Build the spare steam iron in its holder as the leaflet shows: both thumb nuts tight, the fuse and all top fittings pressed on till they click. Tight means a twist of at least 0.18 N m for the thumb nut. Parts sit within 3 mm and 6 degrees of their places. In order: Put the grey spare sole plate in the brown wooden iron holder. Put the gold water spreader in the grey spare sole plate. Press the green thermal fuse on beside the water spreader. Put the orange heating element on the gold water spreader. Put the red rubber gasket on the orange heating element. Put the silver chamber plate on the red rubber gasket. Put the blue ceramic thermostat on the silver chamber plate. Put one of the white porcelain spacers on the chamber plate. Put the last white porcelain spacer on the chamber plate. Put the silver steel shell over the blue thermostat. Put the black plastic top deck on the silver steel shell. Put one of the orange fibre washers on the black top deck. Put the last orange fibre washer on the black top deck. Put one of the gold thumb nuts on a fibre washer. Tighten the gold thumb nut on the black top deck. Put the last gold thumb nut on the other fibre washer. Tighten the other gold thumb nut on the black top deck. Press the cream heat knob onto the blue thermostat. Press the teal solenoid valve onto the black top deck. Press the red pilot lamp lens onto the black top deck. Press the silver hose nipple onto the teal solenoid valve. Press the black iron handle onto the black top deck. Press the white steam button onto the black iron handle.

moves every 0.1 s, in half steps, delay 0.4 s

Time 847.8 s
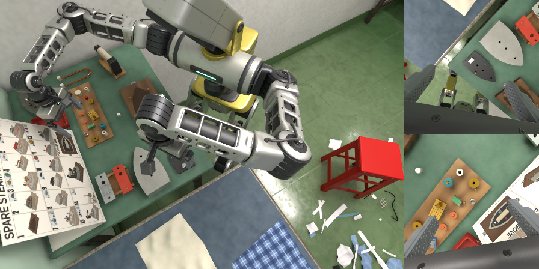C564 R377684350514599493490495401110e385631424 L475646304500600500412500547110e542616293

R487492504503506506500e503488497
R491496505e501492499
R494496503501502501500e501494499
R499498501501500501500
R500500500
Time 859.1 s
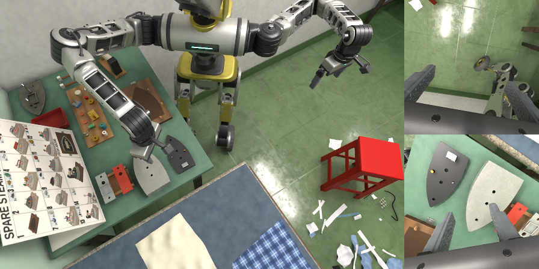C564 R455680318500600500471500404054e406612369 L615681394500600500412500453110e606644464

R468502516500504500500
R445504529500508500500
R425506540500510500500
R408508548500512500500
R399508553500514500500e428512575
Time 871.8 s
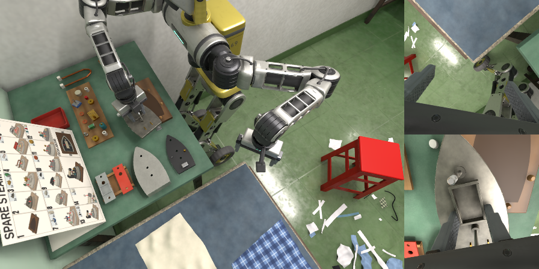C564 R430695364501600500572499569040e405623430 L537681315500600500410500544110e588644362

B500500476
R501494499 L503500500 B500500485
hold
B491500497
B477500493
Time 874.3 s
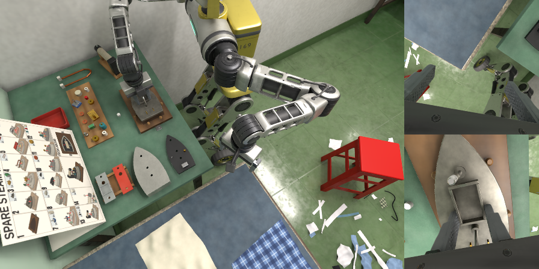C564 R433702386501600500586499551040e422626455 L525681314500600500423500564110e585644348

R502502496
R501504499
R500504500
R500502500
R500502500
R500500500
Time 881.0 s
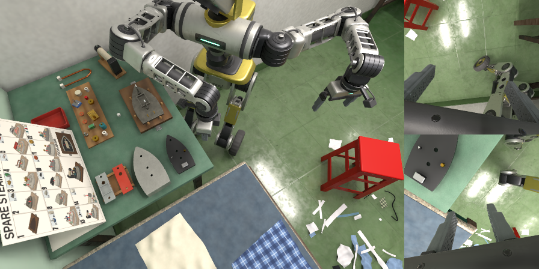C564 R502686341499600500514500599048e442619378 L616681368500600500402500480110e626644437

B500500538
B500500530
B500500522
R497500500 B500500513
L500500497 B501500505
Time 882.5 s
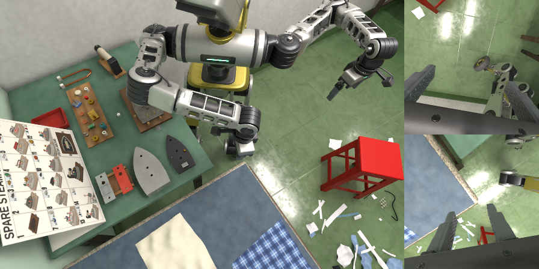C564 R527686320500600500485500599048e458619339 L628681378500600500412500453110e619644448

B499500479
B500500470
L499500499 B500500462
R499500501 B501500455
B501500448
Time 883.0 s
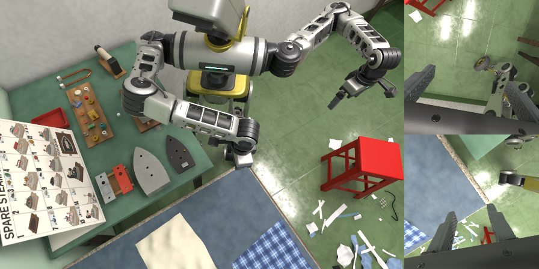C564 R524686314500600499486500599048e456619334 L627681370500600500411500454110e619644439

R499500499 B500500442
B500500436
L500500500 B500500431
B500500427
L499500499 B500500424
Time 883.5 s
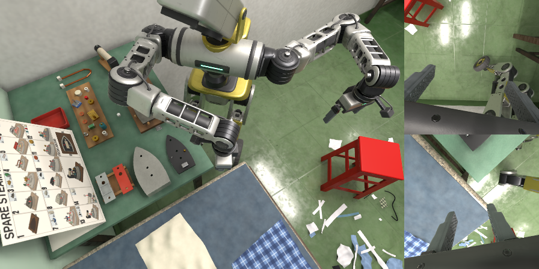C564 R510686313500600500502500600048e445619343 L619681352500600500405500468110e623644422

R499500501 B500500422
B500500420
B500500419
B500500419
B500500420
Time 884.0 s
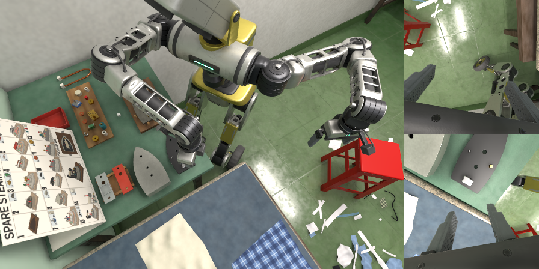C564 R487686316500600500525500597048e430619363 L603681328500600500400500492110e622644392

B500500423
B500500426
B500500429
B500500433
B500500439
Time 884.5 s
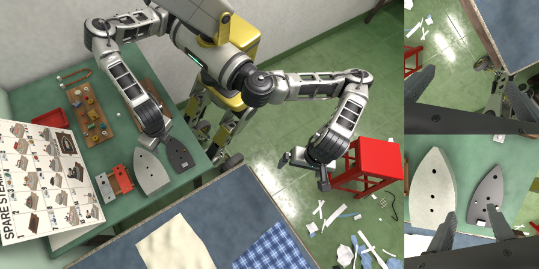C564 R457686329500600500556500583048e420619390 L571681302500600500403500526110e612644358

B500500446
R501500499 B500500452
L503500500 B500500459
B500500467
B500500475
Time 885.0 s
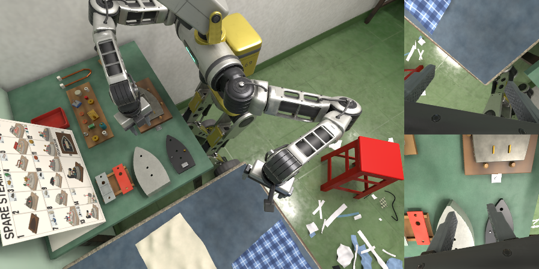C564 R438686346500600500576500565048e418619415 L541681290500600500413500550110e595644333

B500500483
R501500499 B500500491
B505500497
B517500500
L499500499 B528500501
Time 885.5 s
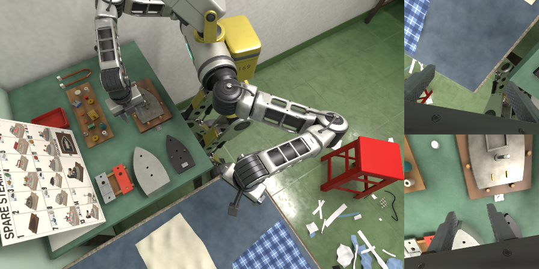C564 R430686358500600500585500553048e420619428 L524681287500600500422500562110e584644322

B530500500
L500500500 B519500500
hold
hold
hold
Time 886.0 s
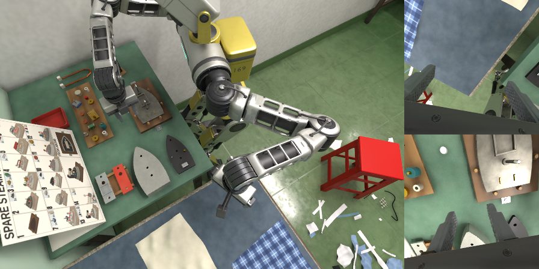C564 R426686357499600500585501552048e415619427 L518681286500600500423500563110e576644320

hold
hold
hold
R486504505500496500475
R466508513500492500500
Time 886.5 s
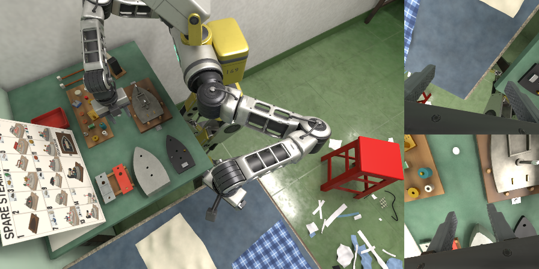C564 R419686356499600500585500552048e410619426 L511681284500600500423500563110e572644319

R441512522500488500500
R421518530500482500500
R405522537500478500500
R395524540500476500500
R400522539500478500500
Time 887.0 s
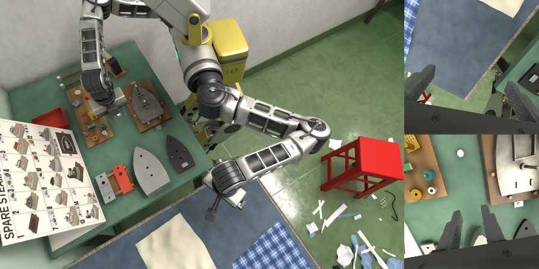C564 R417687356499600500584500554030e409620428 L511681284500600500423500563110e572644319

R413518533500480500500
R437514523500484500500
R460510516501490501500
R480504508
hold
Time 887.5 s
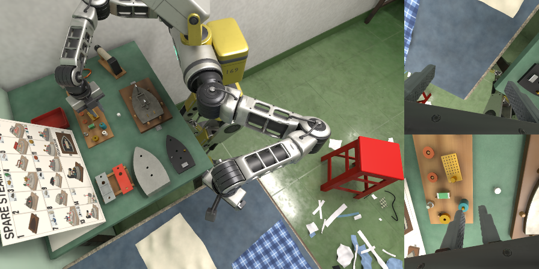C564 R390693366500600500572500570023e403627437 L511681284500600500423500563110e572644319

hold
R500500500
R500502500
R499514499
R500532497499500499500
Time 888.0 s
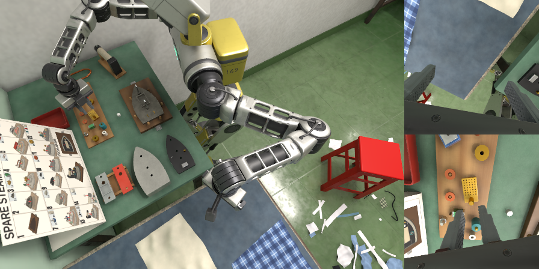C564 R380695370500600500566500575023e402630438 L511681284500600500423500563110e572644318

R501548499
R500556500
R501548499
R500532500
R500514500
R500504500
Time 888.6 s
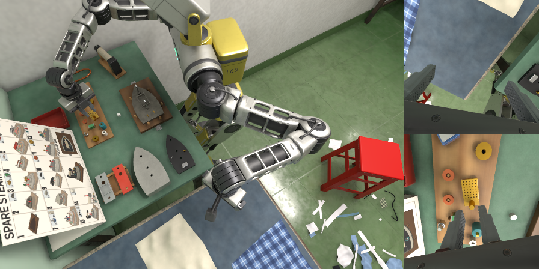C564 R380700370500600500566500575023e402633438 L511681284500600500423500563110e572644318

hold
hold
R500500500500500500477
hold
hold
hold
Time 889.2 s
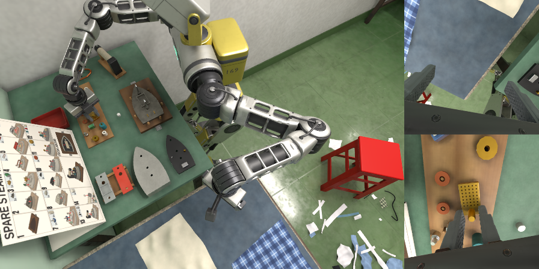C564 R380709370500600500566500575023e401637437 L511681284500600500423500563110e572644318

R500492500
R500480500
R500458500
R500434500
R500418500
R500414500
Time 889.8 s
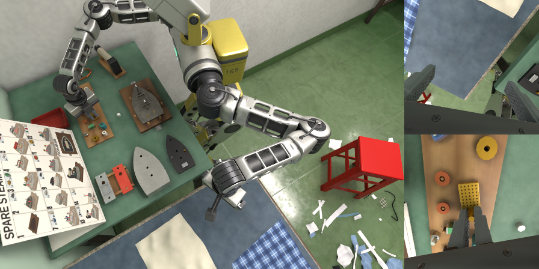C564 R380709370500600500566500575009e401637437 L511681284500600500423500563110e572644318

R500426500
R500444500
R500468500
R500486500
R500498500
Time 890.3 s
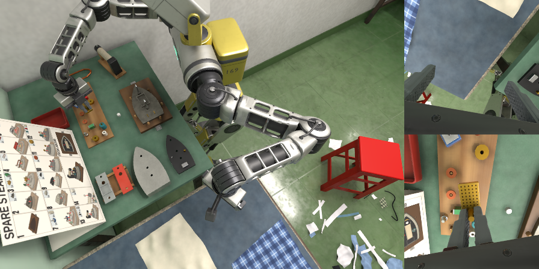C564 R380693370500600500566500575009e403628438 L511681284500600500423500563110e572644318

hold
hold
B496500496
B485500484
B470501468
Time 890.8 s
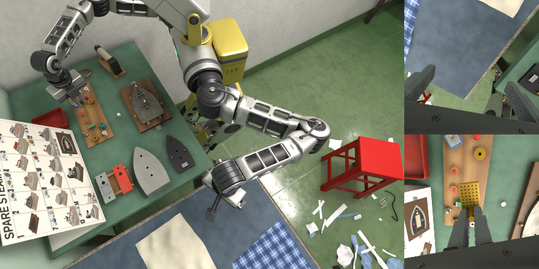C564 R380682370500600500566500575009e404625438 L511681284500600500423500563110e572644318

R503496503 B457502454
R503496503 L501500501 B448502445
B444503441
B446503443
R500500500 B453502450
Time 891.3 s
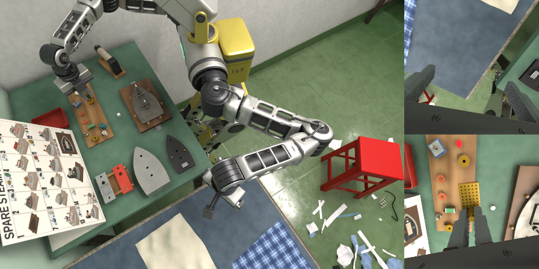C564 R384683377501600500569500572009e412625444 L511681285500600500426500567110e573644317

L499500499 B465501462
R497502500 B480501477
R497502497 B494501494
L499502499 B501500508
B502500520
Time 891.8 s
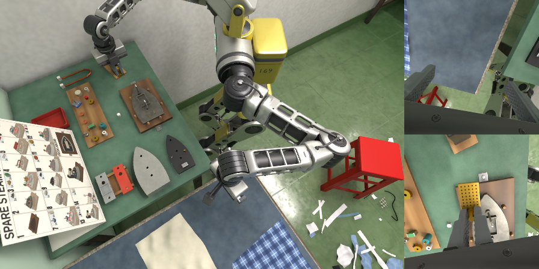C564 R412682409500600500584500555009e450625467 L515681291500600500443500582110e581644308

B500500530
R502498496 L503500497 B499500540
L501500499 B500500549
B500500557
L501500501 B500500564
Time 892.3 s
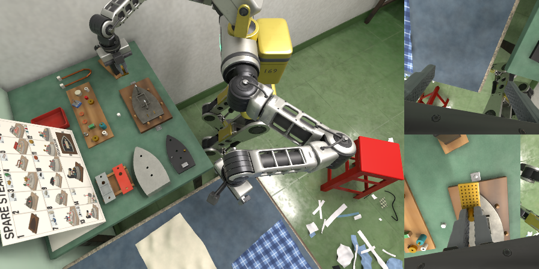C564 R414683409500600500584500555009e456625468 L517681290500600500443500582110e585644307

R501500499 L503500500 B499500570
B499500575
B500500577
B500500577
L500500500 B500500577
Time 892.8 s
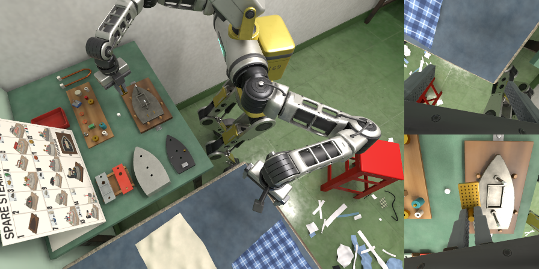C564 R418683380500600500569500572009e446625450 L545681288500600500426500567110e605644319

R500498500 B500500575
B500500571
B500500565
B500500558
B500500551
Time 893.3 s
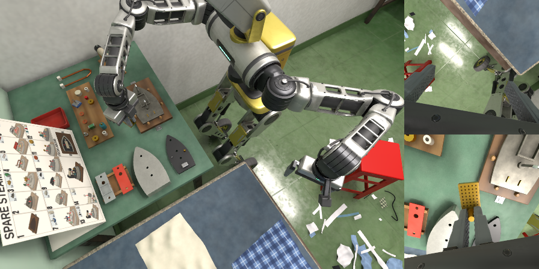C564 R432683346500600500545500589009e439625421 L581681295500600500409500542110e629644342

R499500501 B500500542
L499500499 B500500532
R499500501 B500500521
B500500510
R499500501 L497500500 B506500502
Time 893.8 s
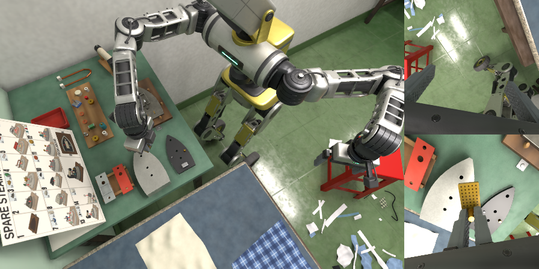C564 R450683323500600500524500597009e439625396 L606681307500600500402500521110e642644365

B520500499
B533500499
B537500500
B530500500
B515500500
